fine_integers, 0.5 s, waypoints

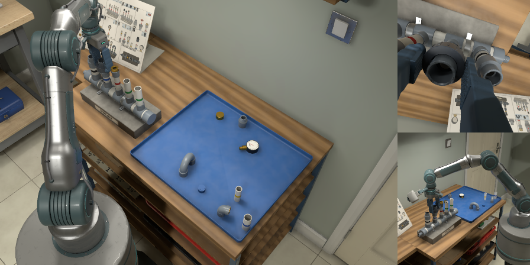R 502 432 204, -1 0 -100, 2 100 0, 55. Base. Camera -138 -607 1209, 48 40 -78, 65 -76 1
50168,43240,20430,-293,-31336,8,5454,0,0,0

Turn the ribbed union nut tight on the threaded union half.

51574,42758,20372,-8531,-30186,-81,5436,-1,34,1
